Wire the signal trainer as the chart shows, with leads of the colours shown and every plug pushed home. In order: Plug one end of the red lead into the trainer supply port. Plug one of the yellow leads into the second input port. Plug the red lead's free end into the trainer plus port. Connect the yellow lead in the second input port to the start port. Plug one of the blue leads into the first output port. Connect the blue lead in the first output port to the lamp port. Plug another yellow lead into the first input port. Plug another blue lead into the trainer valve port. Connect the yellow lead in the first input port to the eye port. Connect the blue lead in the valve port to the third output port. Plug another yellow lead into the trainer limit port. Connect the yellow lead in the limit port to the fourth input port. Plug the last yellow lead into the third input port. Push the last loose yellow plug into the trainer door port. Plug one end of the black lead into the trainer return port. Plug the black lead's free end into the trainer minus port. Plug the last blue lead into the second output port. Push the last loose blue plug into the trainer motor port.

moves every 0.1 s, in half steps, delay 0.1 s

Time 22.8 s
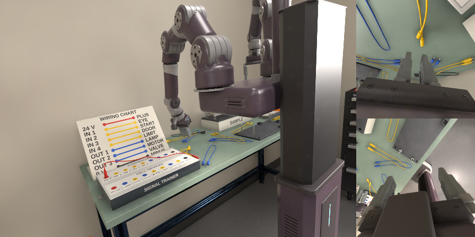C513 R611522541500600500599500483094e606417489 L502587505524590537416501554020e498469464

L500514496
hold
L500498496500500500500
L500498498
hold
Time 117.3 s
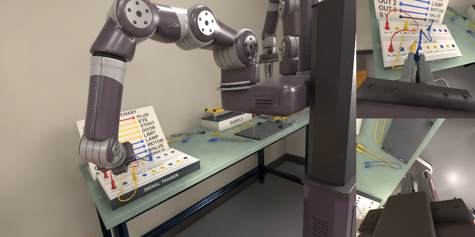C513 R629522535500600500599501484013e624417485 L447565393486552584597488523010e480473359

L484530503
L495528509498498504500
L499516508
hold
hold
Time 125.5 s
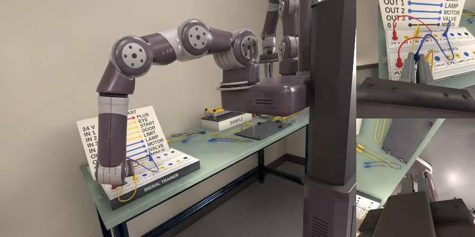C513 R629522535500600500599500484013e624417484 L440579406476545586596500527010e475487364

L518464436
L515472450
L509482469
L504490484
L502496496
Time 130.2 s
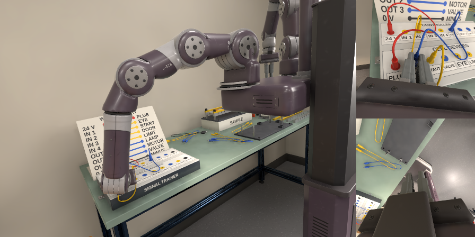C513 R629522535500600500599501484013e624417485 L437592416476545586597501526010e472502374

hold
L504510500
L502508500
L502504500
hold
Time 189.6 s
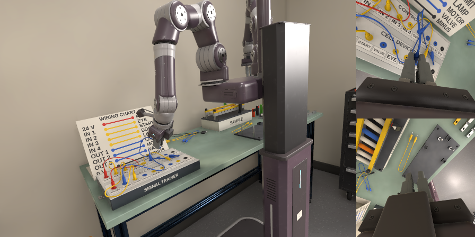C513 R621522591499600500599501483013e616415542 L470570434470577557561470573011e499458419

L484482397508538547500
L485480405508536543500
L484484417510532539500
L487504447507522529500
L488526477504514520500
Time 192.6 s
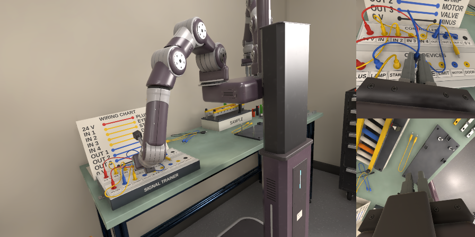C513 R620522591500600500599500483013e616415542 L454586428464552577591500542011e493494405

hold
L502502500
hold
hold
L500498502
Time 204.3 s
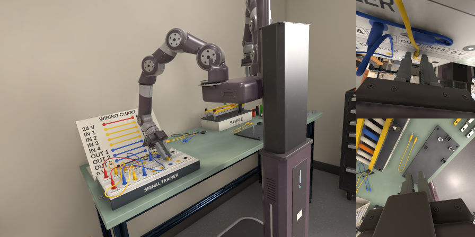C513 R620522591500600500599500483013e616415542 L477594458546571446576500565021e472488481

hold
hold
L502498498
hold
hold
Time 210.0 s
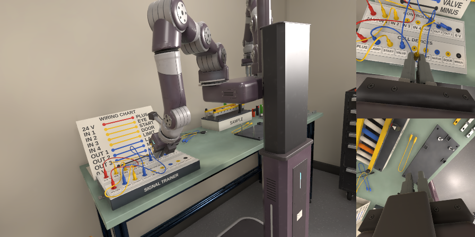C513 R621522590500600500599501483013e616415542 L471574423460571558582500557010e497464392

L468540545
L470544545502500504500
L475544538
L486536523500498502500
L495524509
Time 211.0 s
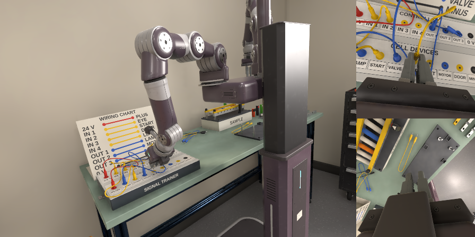C513 R621522591500600500599500483013e616415542 L463588434458569559582500557010e485480396

hold
L500502500
L500506500
L500508500
L502510500
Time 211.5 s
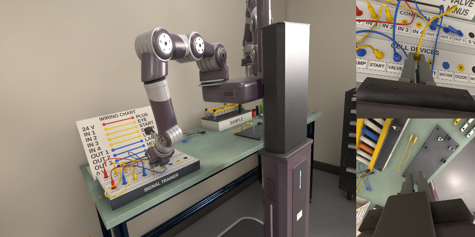C513 R621522591500600500599500483013e616415542 L463589434458569560582500557010e485480396

L502510502
L500510502
L500510500
L500512500
L500514502
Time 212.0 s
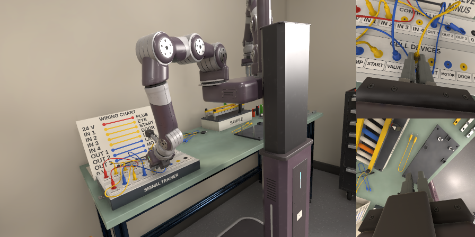C513 R621522591500600500599501483013e616415542 L463592434458568560582500557010e485483396

L500514502
L500516502
L500518502
L500512502
L500510502
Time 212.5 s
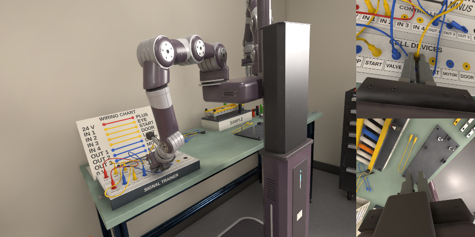C513 R621522591499600500599501483013e616415542 L463594434457567560582501557010e485486395

L500508502
L500506502
L500504502
hold
hold
L500500500500500500500
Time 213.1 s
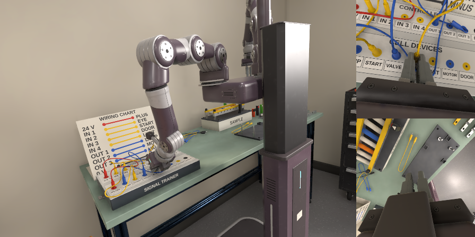C513 R621522591500600500599500483013e616415542 L463594434458568560582501557010e485486395

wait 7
L500498500500500500510
L500498500500500500507
hold
hold
hold
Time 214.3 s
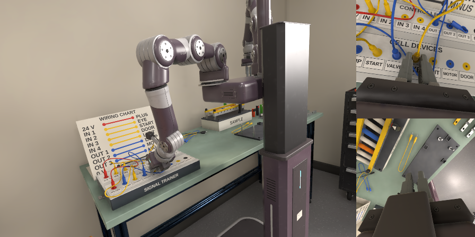C513 R620522591500600500599500483013e616415542 L463594434458568560582501557017e485485395

L504496498498500498500
L507490493
L515470485496500496500
L520448476491500493503
L522434474487502489500
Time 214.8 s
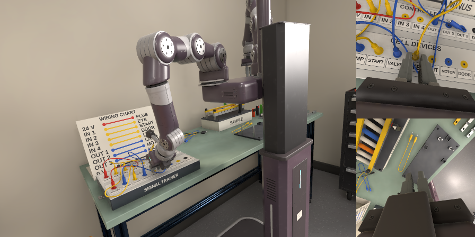C513 R620522591500600500599500483013e616415542 L465589431459571558582500557017e488477395

L522426478483504488500
L522434498476516482500
L520448520472530477500
L516466543468542475500
L515484555466548475500
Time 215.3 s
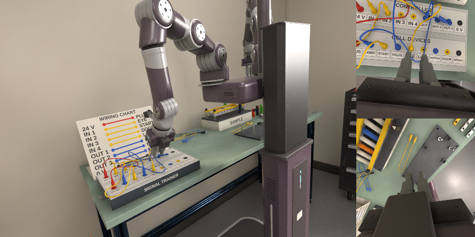C513 R621522590500600501599500483013e616415542 L470574429475585547588499548020e487456403

L514494563462554477500
L512496565458556482500
L512498563457556488500
L510500559459554494500
L507498558458554500500
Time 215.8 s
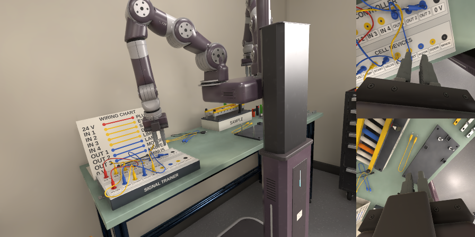C513 R620522591500600501599500483013e616415542 L474572446509599512600491498020e470445443

L506498560456554506500
L504498560457554512500
L501496558461554516500
L497494558466552519500
L493496559468550523500
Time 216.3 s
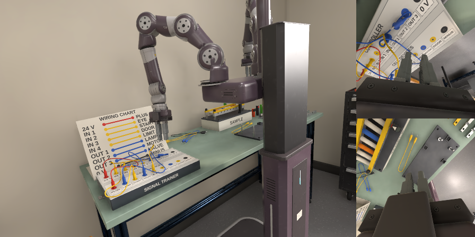C513 R620522591500600500599500483013e616415542 L474572460498596473590490457020e476447475

L494496547476540520500
L499496530485528513500
L499498514495514507500
hold
hold
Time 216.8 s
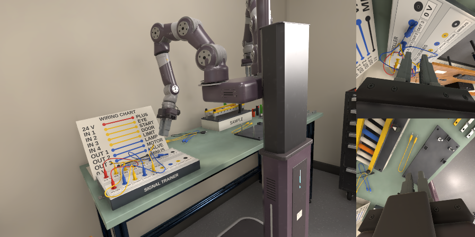C513 R621522591500600500599500483013e616415542 L473571471473587460574492433020e486451497

L500500498500500500500
hold
hold
B495505500
B485515500
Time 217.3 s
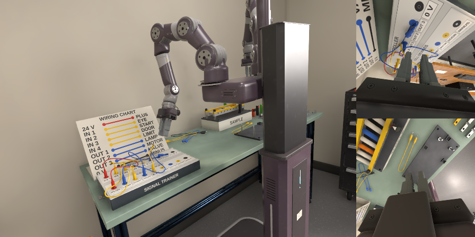C513 R620522591500600500599500483013e616415542 L473571471473587460573492433020e486452497

B475524500
L499500484 B472527500
B476523500
B486513500
hold
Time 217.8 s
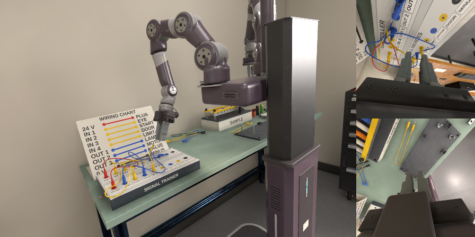C513 R618521572500600501599501483013e613415525 L470571452473588460574492433020e483451480

hold
hold
hold
hold
hold
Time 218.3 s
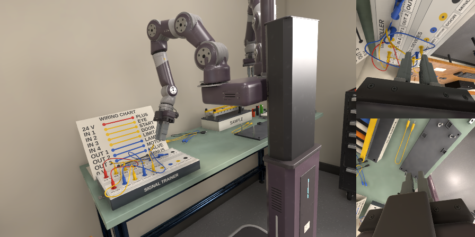C513 R618523576500600500599500483013e613415525 L470571455473587459573492433020e483451480

hold
hold
hold
L499498510496508504500
L498500518493518513500
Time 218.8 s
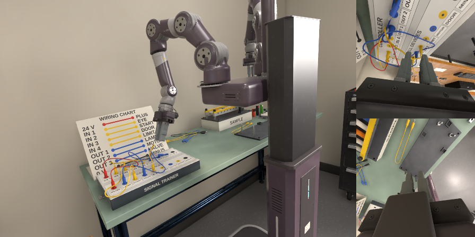C513 R618522574500600500599500483013e613415525 L470571455472587459573492432020e484452481

L496500539490532523500
L491502559487546531500
L492506565485550536500
L494514561489546533500
L496532545494536525500
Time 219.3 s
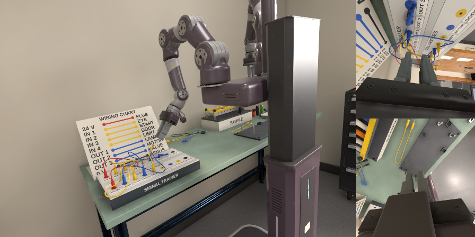C513 R618522574500600500599500483013e613415525 L468572468439571466546498411020e499465498

L498546522498522516500
L499542508
L500528500500504502500
L500514498
hold
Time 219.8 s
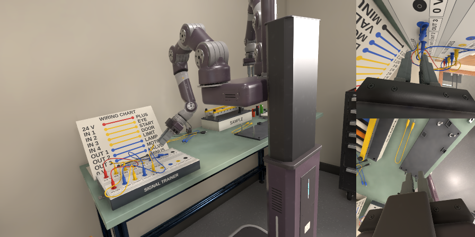C513 R618522574500600500599500483013e613415525 L467581473427564474533500406020e503477503

hold
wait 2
L500500496
L499500494
hold
hold
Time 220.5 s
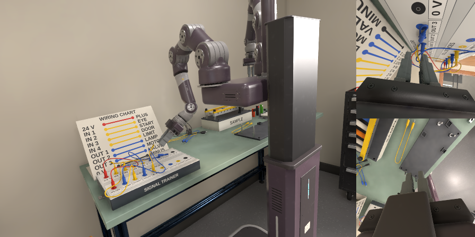C513 R618522574500600500599500483013e613415525 L467582473427564474533500406020e502478502

hold
L499514490500502500500
L497530484500506502500
L495540484500506502500
L495544486500506502500
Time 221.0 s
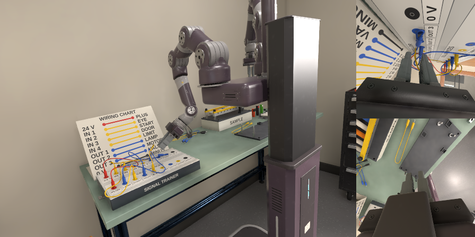C513 R618522574500600500599501483013e613415525 L467586471426563476531500405020e501482502

L497534490
L500522496
hold
L502502500
hold
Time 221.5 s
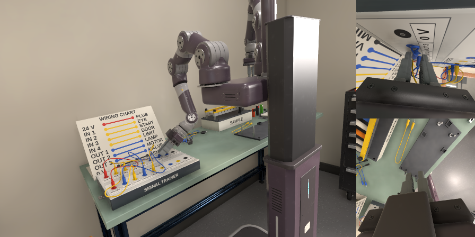C513 R618522574500600500599500483013e613415525 L466593470425563478529500404020e500491501

hold
L500502500
L500504500
L500504500
L500504498500500500479
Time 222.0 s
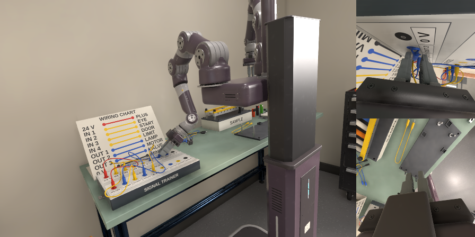C513 R618522574500600500599500483013e613415525 L466594470425563478529500404020e500492501

hold
L502500498
hold
L500498498
L500486498
L500470498
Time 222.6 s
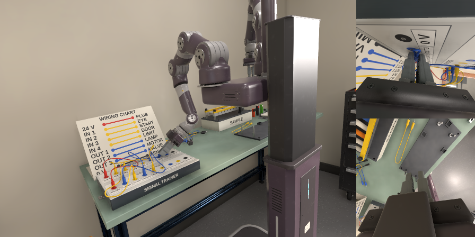C513 R618522574500600500599500483013e613415525 L466594470425563478529500404010e500491501

L500450498500502498500
L500434500496504498500
L502424504482514496500
L505424510469526491500
L509434511458536486500
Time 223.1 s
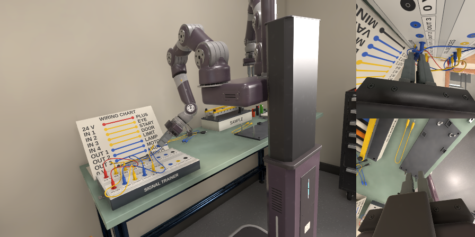C513 R618522574500600500599500483013e613415525 L467580471426564478523494403010e501477501

L511448513450542483500
L513464513446546481500
L515476515446548481500
L517488514444550479500
L517494514444550479500
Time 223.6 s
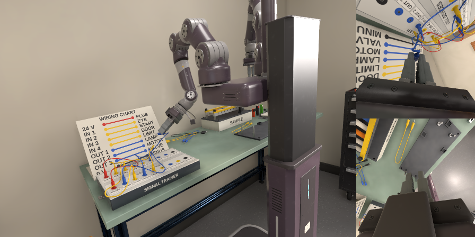C513 R618522574500600500599500483013e613415525 L470568475428566478481451415010e505462502

L519498512446548481500
L519500510448546481500
L521500512448546481500
L523500512448548479500
L525500510448546479500
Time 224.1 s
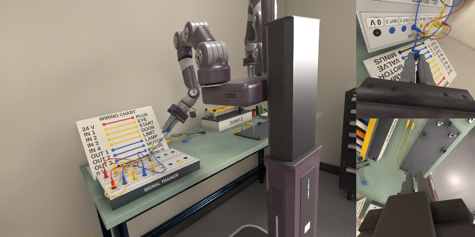C513 R618522574500600500599500483013e613415525 L476567479431568476438427472010e513460508

L523500508448546481500
L525500508448548481500
L527498508446548479500
L529496507444548479500
L529496507446550479500
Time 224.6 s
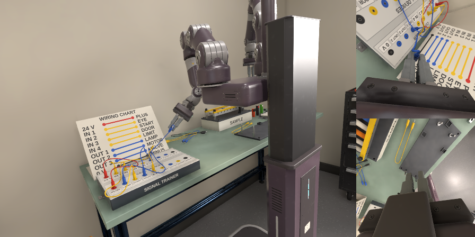C513 R618522574500600500599500483013e613415525 L482567482432568472427440532010e519460511

L529494505448548479500
L526492504450546481500
L524492504450544481500
L522498502454540482500
L510514497467530487500
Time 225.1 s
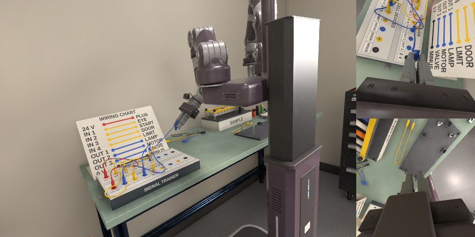C513 R618522574500600500599500483013e613415525 L490565484432566469445482582010e529459513

L495530492481518494500
L489534491492508497500
L489526493
L493514495
hold
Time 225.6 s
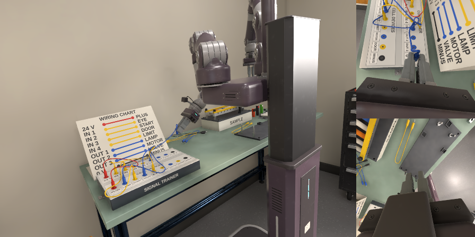C513 R618522574500600500599500483013e613415525 L490572484431565468458500591010e529467516

hold
hold
L489506493
L475516486
L460526478
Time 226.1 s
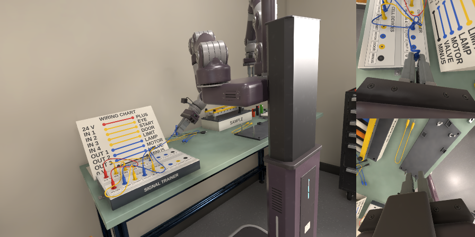C513 R618522574499600500599501483013e613415525 L489573483431565468458500591010e528468516

L451532472502500498500
L449532471
L453530472502502498500
L462532477
L472532483
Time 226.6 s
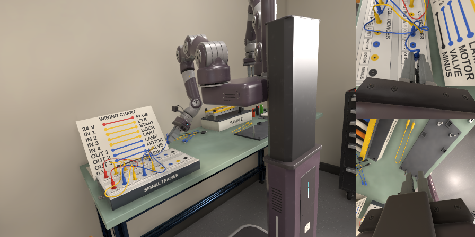C513 R618522574499600500599501483013e613415525 L475582476433567468458501591010e507479514

L485526491
L496518496
L502508498
L502502498
hold
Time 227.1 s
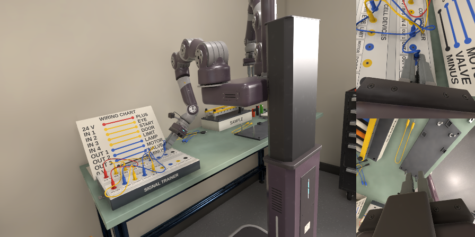C513 R618522574500600500599500483013e613415525 L473588475433567468458500591010e504484513

hold
hold
L500504498
L502508498
L502510498
L500510498
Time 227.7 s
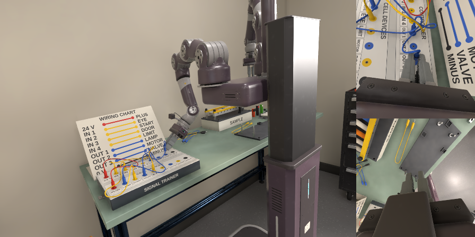C513 R618522574500600500599500483013e613415525 L473589475433567468458500591010e505485513

L500510496
L500510498
L502510498
L502512496
L502514496
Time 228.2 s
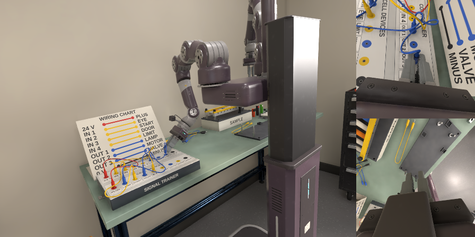C513 R618522574500600500599501483013e613415525 L473592475432566469458500591010e505488513

L502514496
L502516496
L502516496
L500514496
L502508496
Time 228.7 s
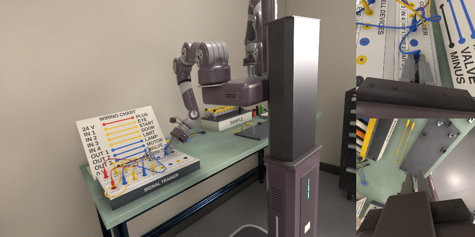C513 R618522574499600500599501483013e613415525 L473594475431565468458500591010e505491514

L502506496
L500504496
L500502496
hold
hold
L500500498500500500500
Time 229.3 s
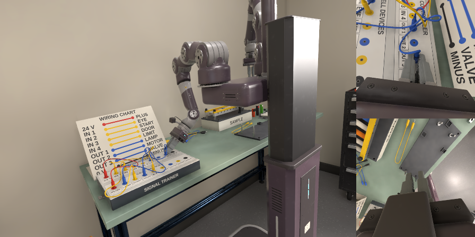C513 R618522574500600500599500483013e613415525 L473594475432566468458500591010e505490513

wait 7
L500500498500500500510
L500500498500500500508
hold
hold
L502496498
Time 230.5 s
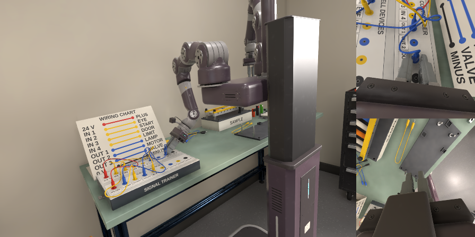C513 R618522574500600500599500483013e613415525 L473594475432566468458501591018e505490513

L506490499
L514482501502500498500
L523464506
L529446509500498500500
L531428513500496502500
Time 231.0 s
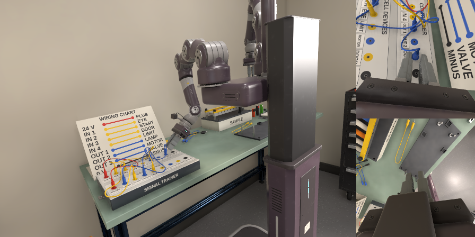C513 R618522574500600500599500483013e613415525 L477586477433567469458500591018e511482515

L531418513504492502500
L529426511515480507500
L525440512525466512500
L523456512536454517500
L521468512542446518500
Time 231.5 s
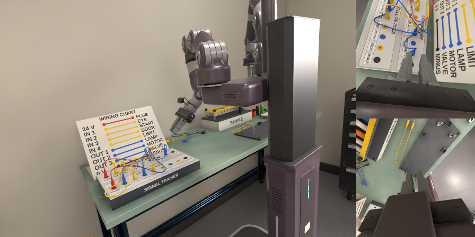C513 R618522574500600500599500483013e613415525 L485569480434567466443485581018e520465514

L519478514542444518500
L516486519540446518500
L514492523542446518500
L513494527544444520500
L509498533544444520500
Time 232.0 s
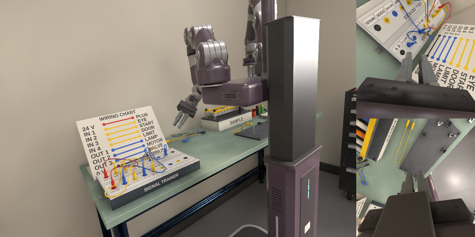C513 R618522574500600500599500483013e613415525 L489565486440571462420449531018e524456511

L506500538542444518500
L500500542542446518500
L494500547542448518500
L491500553542448518500
L488500561542446518500
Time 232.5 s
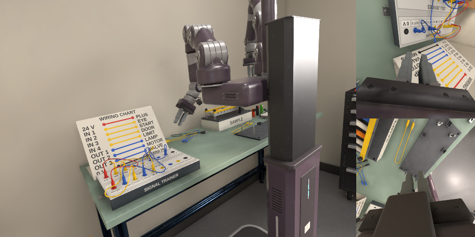C513 R618522574500600500599501483013e613415525 L490565498447576462432435466018e523453510

L484500570544444520500
L479502576544446520500
L475506579544448518500
L473508581542450518500
L468516585542448518500
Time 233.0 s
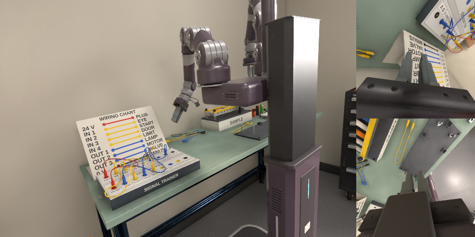C513 R618522574499600500599501483013e613415525 L485566519452581467474450417018e519455511

L464524592542448520500
L464538592542450518500
L466548588540454518500
L467558579536460517500
L470564571532466515500
